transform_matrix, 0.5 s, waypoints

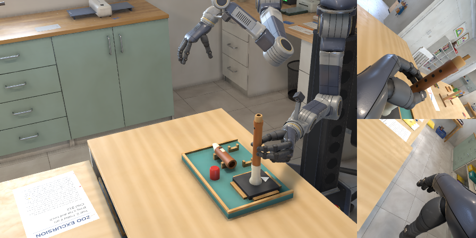R 487 -77 1012, 0 0 -100, 100 0 0, 96, tips 15 -12 123, 21 106 124, 4 106 125, -13 107 122, -28 104 102. L 564 515 949, 100 -9 -2, -9 -100 1, 20, tips 17 -29 124, 24 -63 126, 7 -63 125, -10 -43 56, -22 -42 51. Base. Camera 1114 1376 1585, -30 -83 -47, -93 37 -5
right matrix: 0.000 1.000 -0.002 0.487 1.000 0.000 -0.002 -0.077 -0.002 -0.002 -1.000 1.012; gripper: 0.096; thumb: 0.015 -0.012 0.123; index: 0.021 0.106 0.124; middle: 0.004 0.106 0.125; ring: -0.013 0.107 0.122; little: -0.028 0.104 0.102
left matrix: 0.020 -0.093 0.995 0.564 0.012 -0.996 -0.094 0.515 1.000 0.014 -0.019 0.949; gripper: 0.020; thumb: 0.017 -0.029 0.124; index: 0.024 -0.063 0.126; middle: 0.007 -0.063 0.125; ring: -0.010 -0.043 0.056; little: -0.022 -0.042 0.051
base: 0.000 0.000 0.000

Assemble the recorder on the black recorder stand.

right matrix: 0.000 1.000 -0.001 0.488 1.000 0.000 -0.001 -0.077 -0.001 -0.001 -1.000 1.012
left matrix: 0.021 -0.088 0.996 0.564 0.018 -0.996 -0.088 0.515 1.000 0.020 -0.020 0.947; gripper: 0.033; thumb: 0.016 -0.022 0.124; index: 0.024 -0.071 0.126; middle: 0.007 -0.071 0.125; ring: -0.010 -0.043 0.060; little: -0.021 -0.039 0.055
